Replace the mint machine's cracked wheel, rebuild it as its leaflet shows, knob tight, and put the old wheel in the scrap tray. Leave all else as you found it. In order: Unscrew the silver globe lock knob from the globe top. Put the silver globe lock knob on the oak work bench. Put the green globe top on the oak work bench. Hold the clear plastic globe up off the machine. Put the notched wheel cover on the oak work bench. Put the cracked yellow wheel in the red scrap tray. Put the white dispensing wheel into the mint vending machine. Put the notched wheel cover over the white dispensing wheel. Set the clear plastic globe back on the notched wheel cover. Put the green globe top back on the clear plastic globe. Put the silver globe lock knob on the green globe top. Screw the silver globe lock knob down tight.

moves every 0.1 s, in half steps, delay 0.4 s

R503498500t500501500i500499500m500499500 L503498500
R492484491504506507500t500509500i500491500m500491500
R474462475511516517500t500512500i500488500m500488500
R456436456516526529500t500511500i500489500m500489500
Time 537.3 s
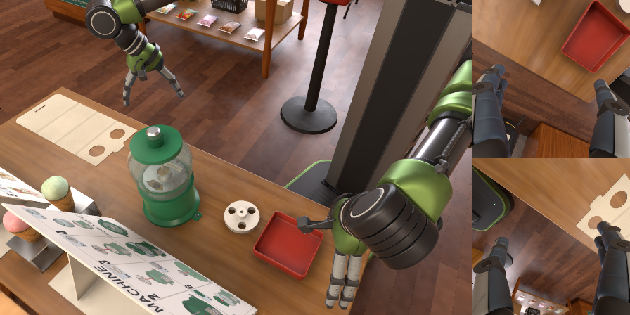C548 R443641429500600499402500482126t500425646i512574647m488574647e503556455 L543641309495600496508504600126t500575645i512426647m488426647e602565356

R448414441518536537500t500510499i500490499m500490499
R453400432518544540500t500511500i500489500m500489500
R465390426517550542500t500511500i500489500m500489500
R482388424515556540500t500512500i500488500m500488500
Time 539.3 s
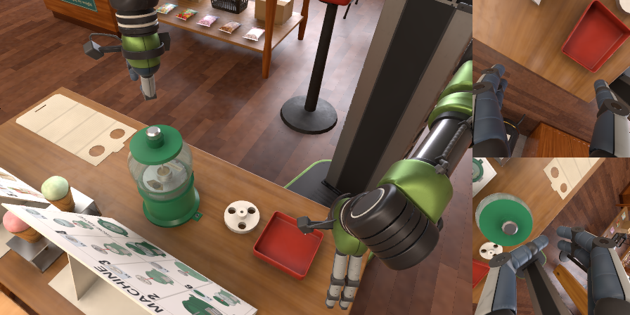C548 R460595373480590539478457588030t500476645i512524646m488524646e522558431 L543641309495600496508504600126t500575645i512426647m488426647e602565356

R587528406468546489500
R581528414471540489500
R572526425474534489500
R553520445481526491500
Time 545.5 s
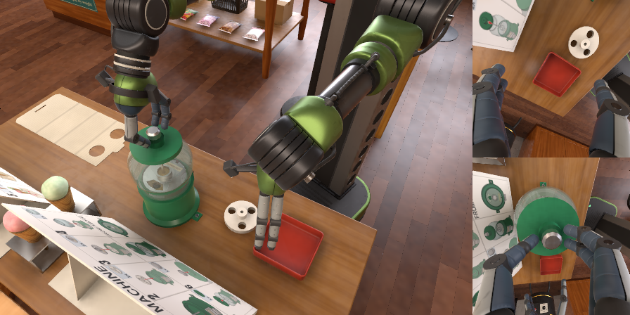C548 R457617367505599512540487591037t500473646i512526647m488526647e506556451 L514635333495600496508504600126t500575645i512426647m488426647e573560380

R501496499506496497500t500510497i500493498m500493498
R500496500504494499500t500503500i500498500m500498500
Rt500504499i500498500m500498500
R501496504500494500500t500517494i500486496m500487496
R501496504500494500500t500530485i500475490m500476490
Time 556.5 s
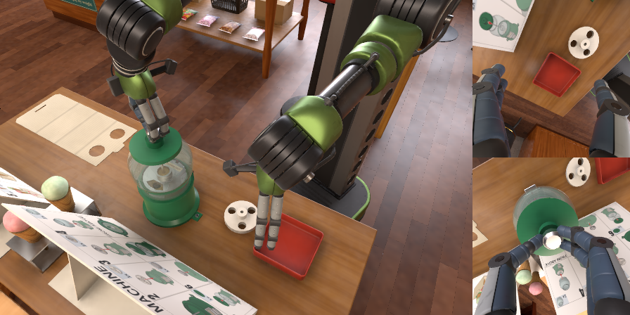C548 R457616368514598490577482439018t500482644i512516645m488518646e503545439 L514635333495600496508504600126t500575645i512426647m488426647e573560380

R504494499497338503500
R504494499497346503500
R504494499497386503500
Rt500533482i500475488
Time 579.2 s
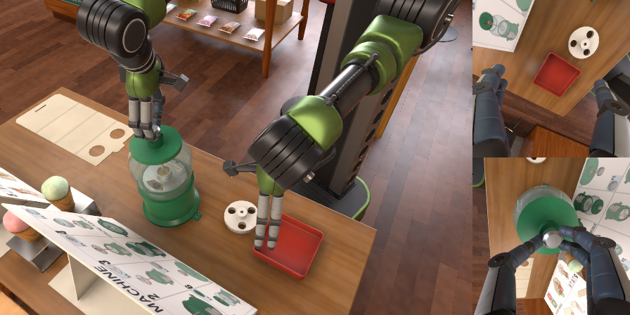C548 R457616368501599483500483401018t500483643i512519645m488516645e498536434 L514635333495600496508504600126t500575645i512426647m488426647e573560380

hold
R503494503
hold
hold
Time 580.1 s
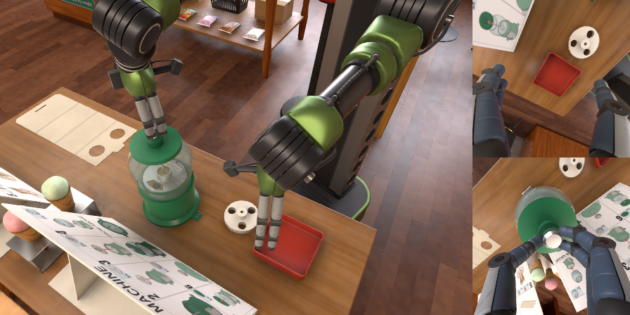C548 R457614368507599486545484412018t500483643i512519645m488516645e501541436 L514635333495600496508504600126t500575645i512426647m488426647e573560380

hold
hold
hold
hold
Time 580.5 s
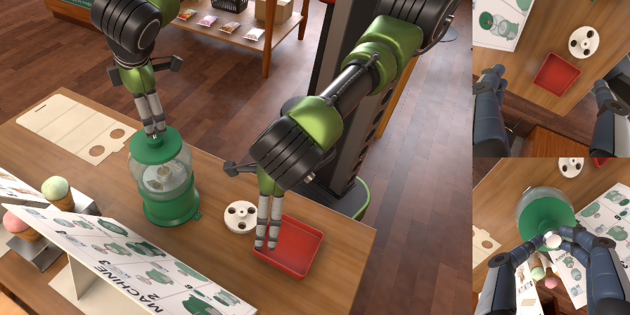C548 R457612368507599486545484412018t500483643i512519645m488516645e502542437 L514635333495600496508504600126t500575645i512426647m488426647e573560380

R484494515499516499500
R471490527500532500500
R457490539499544501500
R456494546500550500500
R457502551500552500500
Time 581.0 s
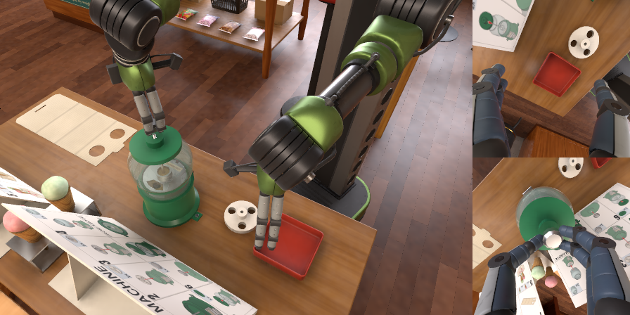C548 R457611368507599486545484412018t500483643i512519645m488516645e502542437 L514635333495600496508504600126t500575645i512426647m488426647e573560380

R463510554500552500500
R468516554500552500500
R474522554500552500500
R477528554500554500500
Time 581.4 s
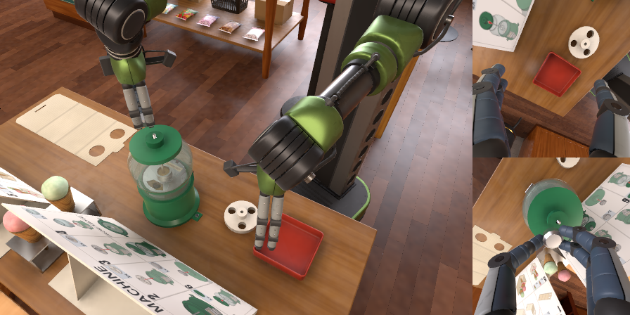C548 R451611373504599485524484404018t500483643i512519645m488516645e498542439 L514635333495600496508504600126t500575645i512426647m488426647e573560380

R480534554500554500500t500529485i500471486
R484538553500554500500
R487540550500552500500
R492542551500552500500
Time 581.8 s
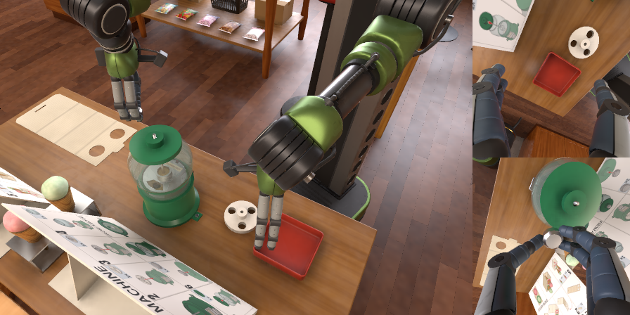C548 R446613381499599484497484401018t500483643i512519645m488516645e495545444 L514635333495600496508504600126t500575645i512426647m488426647e573560380

R497542549500552500500
R501542548500552500500
R504544548499552499500
R505546547499552499500
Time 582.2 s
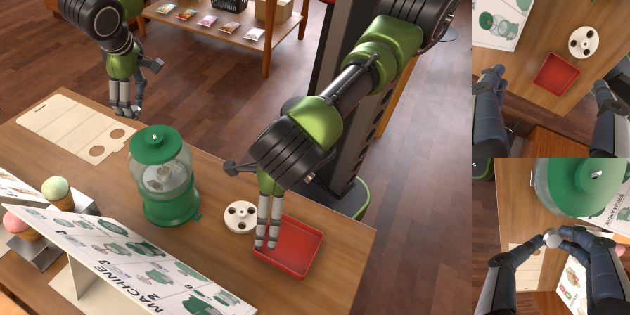C548 R443621390494599485466484407018t500483643i512519645m488516645e494548449 L514635333495600496508504600126t500575645i512426647m488426647e573560380

R508548547499554499500
R510548543500554500500
R511550541500554500500
R514550539500552500500
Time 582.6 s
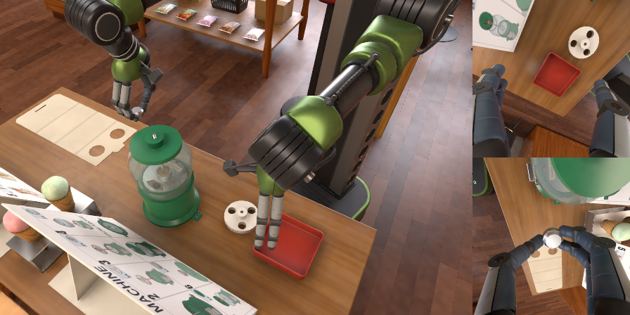C548 R442627396491599487444484419018t500483643i512519645m488516645e494552454 L514635333495600496508504600126t500575645i512426647m488426647e573560380

R516550537500552500500
R517550536500552500500
R518552535500552500500
R521552532499552501500
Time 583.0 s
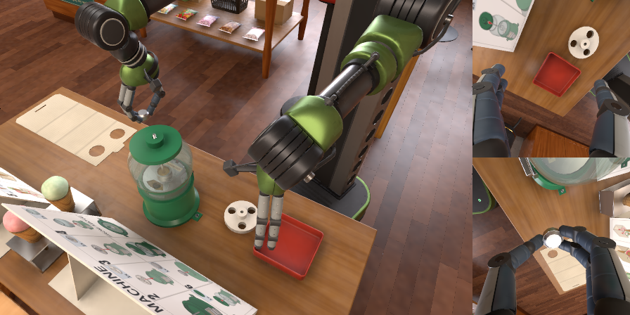C548 R444635402488599490423484438018t500483643i512519645m488516645e495556459 L514635333495600496508504600126t500575645i512426647m488426647e573560380

R524552529500552500500
R526552528499554501500
R529552525500554500500
R530552524500554500500
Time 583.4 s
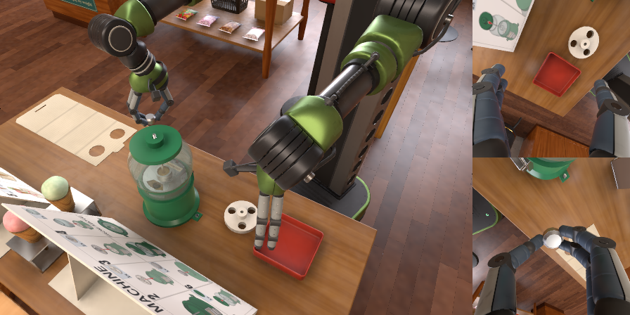C548 R446643408485599494409484461018t500483643i512519645m488516645e497559463 L514635333495600496508504600126t500575645i512426647m488426647e573560380

R533552521499552499500
R536550516497552500500
R539550513499552501500
R544548509500552500500
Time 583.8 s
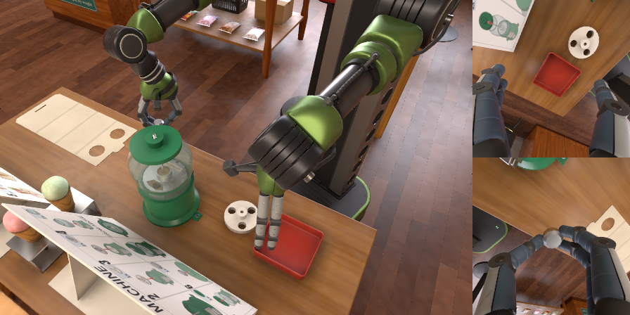C548 R450651412484599499402484489018t500483643i512519645m488516645e500562467 L514635333495600496508504600126t500575645i512426647m488426647e573560380

R547546503500552500500
R550542498500552500500t500529486i500470485
R550540492499552501500
R552534485499554501500
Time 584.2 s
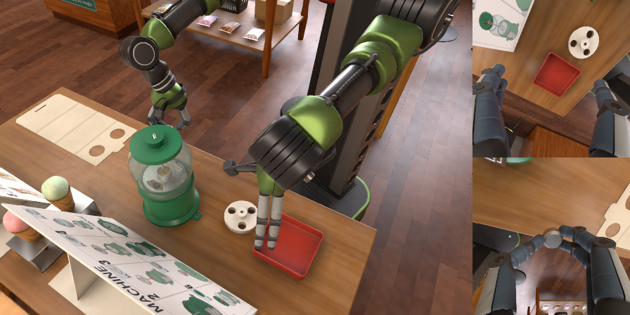C548 R455660414484599503403484517018t500483643i512519645m488516645e504565470 L514635333495600496508504600126t500575645i512426647m488426647e573560380

R550528481497550500500
R539518486499538499500
R524510491
hold
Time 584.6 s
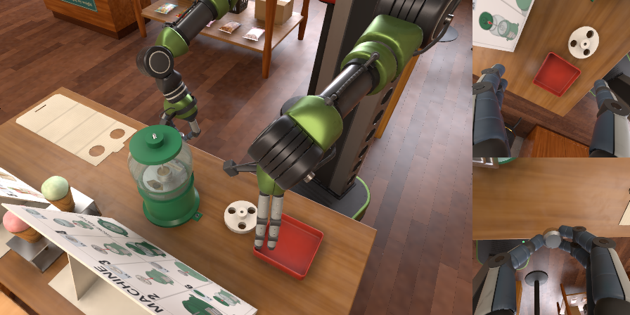C548 R463667413486599508413484546018t500482644i512518645m488516645e508567472 L514635333495600496508504600126t500575645i512426647m488426647e573560380

hold
hold
hold
hold
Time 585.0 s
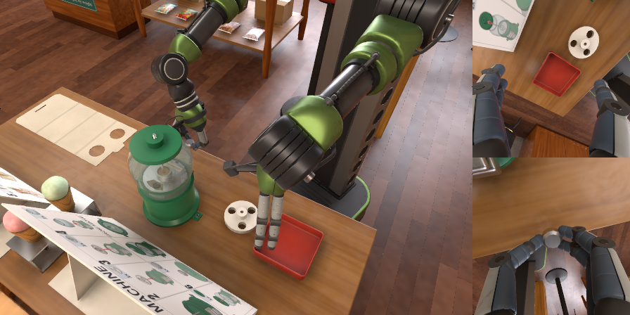C548 R468670411488599510421484560018t500482644i512518645m488516645e510568472 L514635333495600496508504600126t500575645i512426647m488426647e573560380

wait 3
R501502501 L501504501
R501514501e499516496 L501516501e496514496
R500530500e499532496 L501532501e497530497
R500542500e499546499 L503542503e497546497
R500540500e499544499 L503540503e497542497
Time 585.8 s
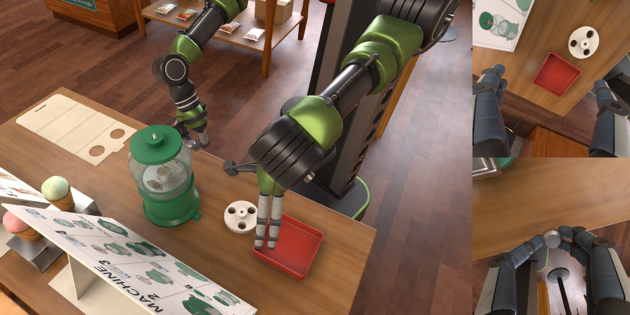C548 R468670411488599510422484560018t500482644i512518645m488516645e510568472 L514635333495600496508504600126t500575645i512426647m488426647e573559380

R501526501
hold
hold
hold
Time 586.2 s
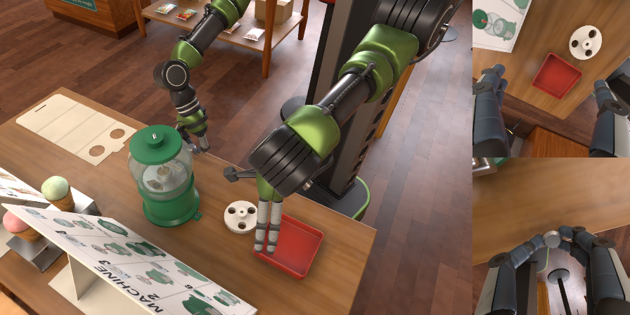C548 R468676411488599510422484560018t500482644i512518645m488516645e510574472 L514642333495600496508504600126t500575645i512426647m488426647e573565380

hold
hold
hold
Rt500516494i500485494m500488496
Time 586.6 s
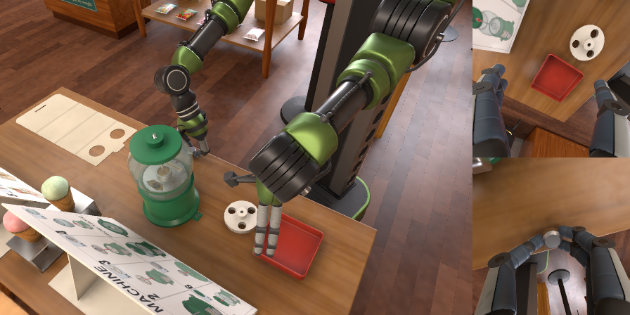C548 R468677411488599510422484560018t500482644i512518645m488516645e510576472 L514643333495600496508504600126t500575645i512426647m488426647e573567380

R501500501501498501500t500499500i500499500m500499500
Rt500498500i500501500m500501500
R501496501500500500500t500497500i500502500m500502500
R503476500t500496500i500503499m500503499
R503450500499500501500t500491501i500508500m500510500
R501418499490496507500t500490501i500510501m500512500
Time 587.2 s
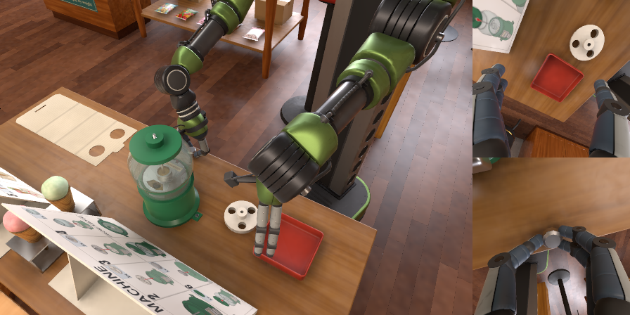C548 R468677411487599510421484560022t500480644i512520646m488518646e510575472 L514643333495600496508504600126t500575645i512426647m488426647e573567380

R503394497483490511500i500508501m500510501
R502378493475484515500i500504501
R501370486472482517500
R499370476471480519500
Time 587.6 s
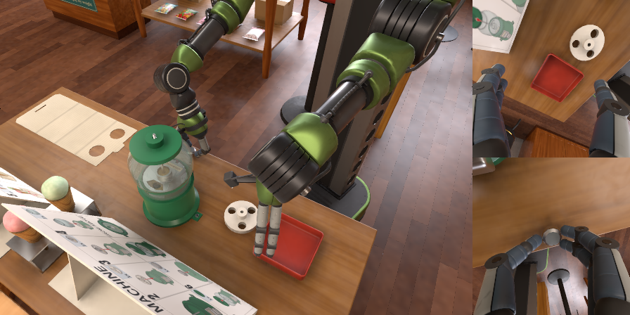C548 R468671410487599509421484560036t500473645i512526646m488525646e513577475 L514643333495600496508504600126t500575645i512426647m488426647e573567380

R498370466470480517500
R496374455470480517500
R495376447470480517500
R495380442470480517500
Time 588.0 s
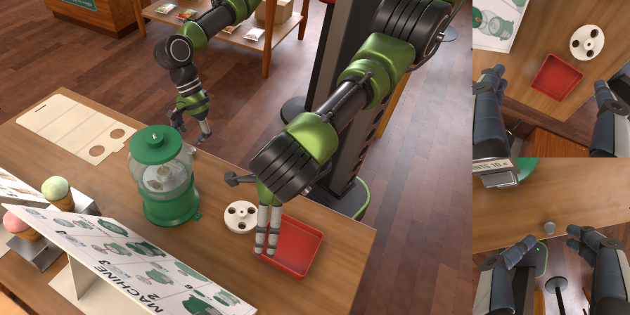C548 R468655408480598496418485556045t500469645i512531646m488530646e522581485 L514643333495600496508504600126t500575645i512426647m488426647e573567380

R494384437470478517500
R491388432468480519500
R490394425468480519500
R489400417468480519500
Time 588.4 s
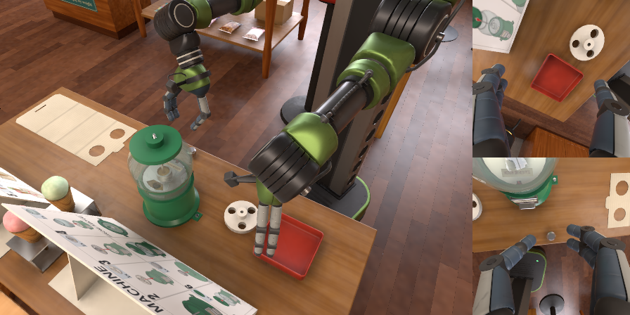C548 R467636401472593478414486549045t500469645i512531646m488530646e524582488 L514643333495600496508504600126t500575645i512426647m488426647e573567380

R486410415470480517500
R485432419474482516500
R486456429478486512500
R491478452
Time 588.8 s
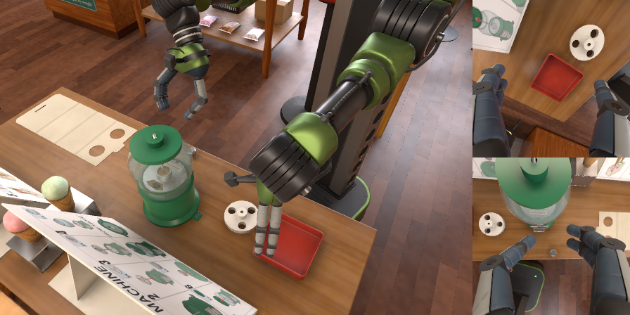C548 R465619390467585460410485542045t500469645i512531646m488530646e522581485 L514643333495600496508504600126t500575645i512426647m488426647e573567380

R495490474493496504500
hold
R500496500
hold
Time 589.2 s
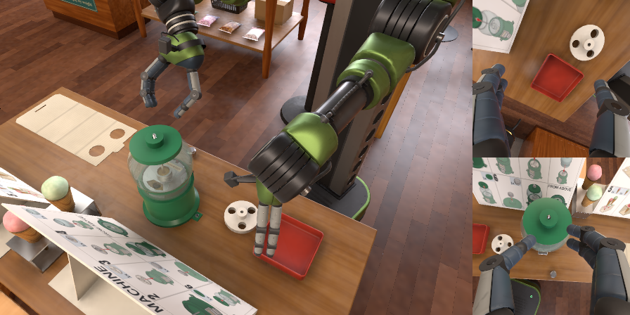C548 R463608377465576446408482536045t500469645i512531646m488530646e519580480 L514643333495600496508504600126t500575645i512426647m488426647e573567380

hold
R491522487
R480542472
R476556465
